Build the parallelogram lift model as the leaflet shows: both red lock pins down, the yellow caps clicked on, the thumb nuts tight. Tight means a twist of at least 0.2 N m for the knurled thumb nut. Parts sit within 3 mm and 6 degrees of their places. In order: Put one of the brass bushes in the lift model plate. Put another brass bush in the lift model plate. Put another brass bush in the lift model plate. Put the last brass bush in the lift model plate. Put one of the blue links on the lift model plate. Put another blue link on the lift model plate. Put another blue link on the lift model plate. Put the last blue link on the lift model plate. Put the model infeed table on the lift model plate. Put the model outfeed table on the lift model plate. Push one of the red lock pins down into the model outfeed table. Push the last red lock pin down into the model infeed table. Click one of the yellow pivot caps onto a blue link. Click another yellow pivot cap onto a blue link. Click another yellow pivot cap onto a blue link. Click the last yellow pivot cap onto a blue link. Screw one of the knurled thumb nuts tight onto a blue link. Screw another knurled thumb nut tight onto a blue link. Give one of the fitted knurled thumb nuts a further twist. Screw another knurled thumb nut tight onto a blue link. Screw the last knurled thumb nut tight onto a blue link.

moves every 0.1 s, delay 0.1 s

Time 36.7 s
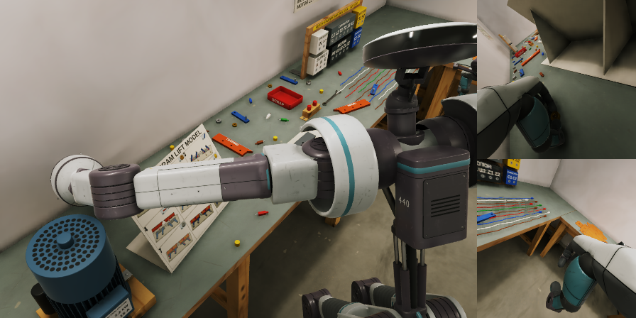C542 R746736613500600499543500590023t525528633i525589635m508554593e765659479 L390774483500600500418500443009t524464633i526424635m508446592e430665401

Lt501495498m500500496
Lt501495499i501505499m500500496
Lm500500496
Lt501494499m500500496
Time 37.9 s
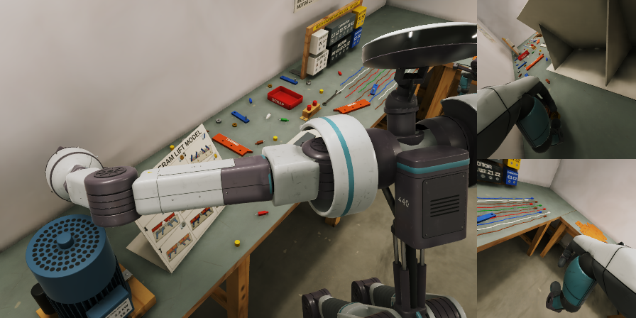C542 R746735613500600500543500590023t525528633i525589635m508554593e765659479 L390759483499600500418499443008t524462633i526424636m508444580e431662395

L500437500t501496499i501504498m501500500e504495481
L500437500t501495498i501505497e503498485
L500437500m500500498e503499489
L500436501t500494498i501506498e502497493
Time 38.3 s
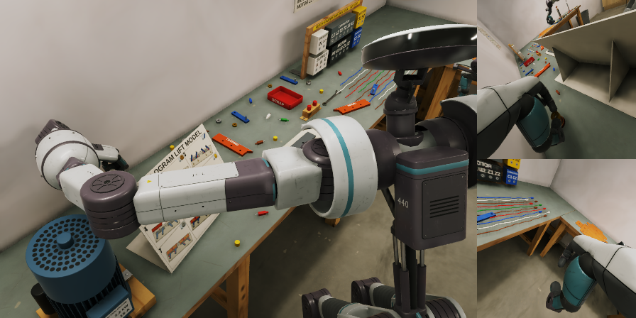C542 R746736613500600499543500590023t525528633i525589635m508554593e765660479 L390733483499600500418499443007t525462633i527425635m509444581e432659386

L500437501i501506498e501497497
L500438501t500493498m500500499e500497501
L500439501
L500440501
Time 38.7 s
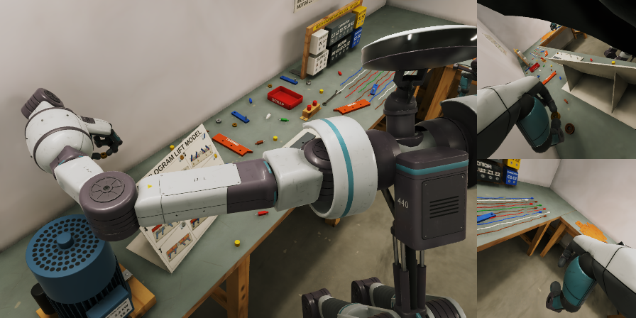C542 R746736613500600499543500590023t525528633i525589635m508554593e765660479 L390707483499600500418500443007t524462633i527425635m509444579e433658384

L500448501
L500459501
L500472500
L500482500
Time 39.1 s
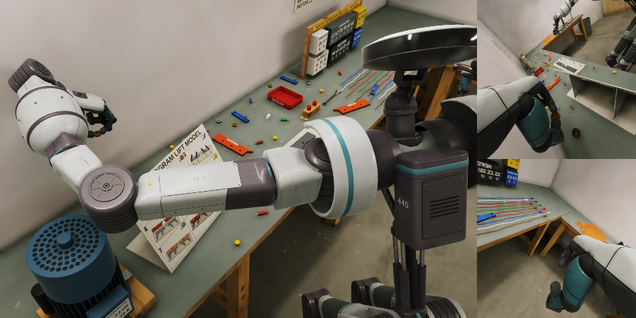C542 R746736613500600499543500590023t525528633i525589635m508554593e765660479 L390687483500600500418500443007t524462633i527425635m509444579e432657387

L500492500
Lt501496498i501505498
Lt501497499i501503499m500500501
Lm500500502
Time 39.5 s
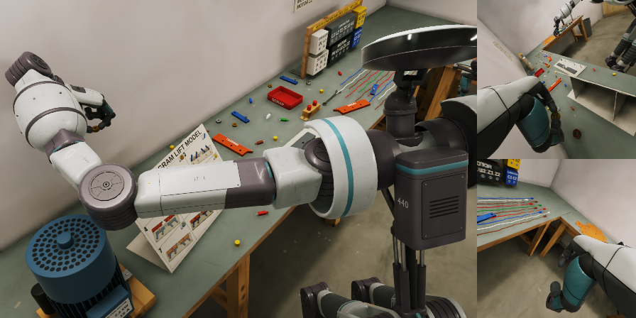C542 R746735613500600499543500590023t525528633i525589635m508554593e765660479 L390684483500600500418500443007t524462633i527425636m509444579e432656388

Li500503499m500500503
B500499501
B501497502
B501494504
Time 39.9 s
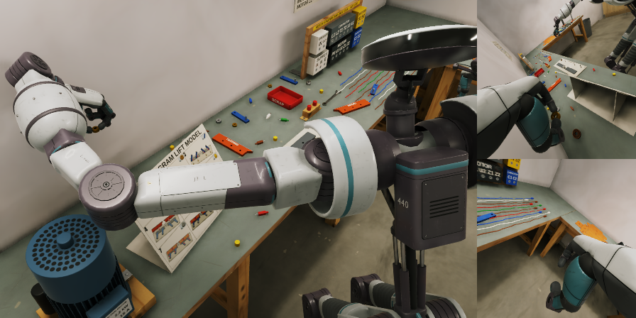C542 R746735614500600500542500591023t525528633i525589635m508554593e765660479 L390684482500600500418500443007t524462634i526425636m509444582e432656388

L501499501 B502491505
B502489506
B503487508
B504485510
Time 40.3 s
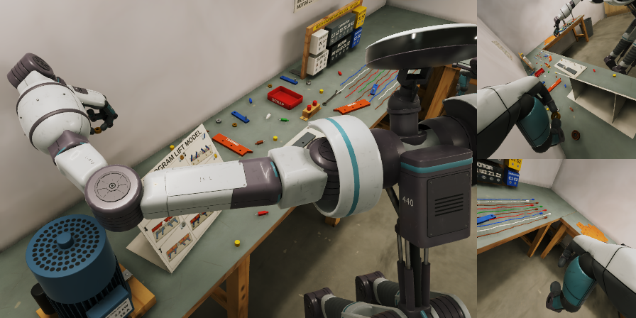C542 R746735617500600500541500591023t525528633i525589635m508554593e767660483 L393684481500600500419500442007t524462634i526425636m509444582e435656388

B504482511
B504480512
B505478513
B506476515
